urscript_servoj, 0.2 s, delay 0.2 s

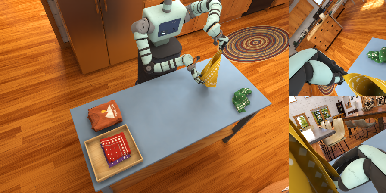R joints 46 12 -47 100 6 -91 162, 568 40 1012, 67 62 -41, 68 -73 0, 13, tips 13 27 104, 18 52 105, 4 53 106. L joints 137 25 -115 54 164 -143 171, 544 105 1272, 3 11 -99, -21 -97 -11, 0, tips 12 -40 104, 20 -41 105, 4 -37 104. Torso joints 280. Base. Camera 1170 -771 2098, -50 27 -82, 44 90 3
servoj([0.8055, 0.2076, -0.8182, 1.7408, 0.1086, -1.5903, 2.8231]) # right
rq_move(214) # right
set_thumb([0.013, 0.027, 0.104]) # right
set_index([0.018, 0.052, 0.105]) # right
set_middle([0.004, 0.053, 0.106]) # right
servoj([2.3909, 0.4382, -2.0138, 0.9489, 2.8608, -2.5015, 2.9909]) # left
rq_move(255) # left
set_thumb([0.012, -0.040, 0.104]) # left
set_index([0.020, -0.041, 0.105]) # left
set_middle([0.004, -0.037, 0.104]) # left
set_torso([0.280])
set_base([0.000, 0.000, 0.0000])

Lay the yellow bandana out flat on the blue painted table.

servoj([0.8020, 0.2009, -0.8209, 1.7423, 0.1033, -1.5958, 2.8247]) # right
rq_move(244) # right
set_thumb([0.013, 0.031, 0.104]) # right
set_index([0.018, 0.046, 0.105]) # right
set_middle([0.004, 0.048, 0.105]) # right
servoj([2.3912, 0.4381, -2.0143, 0.9488, 2.8617, -2.5019, 2.9914]) # left
set_thumb([0.014, -0.057, 0.097]) # left
set_index([0.016, -0.029, 0.100]) # left
set_middle([0.004, -0.034, 0.102]) # left
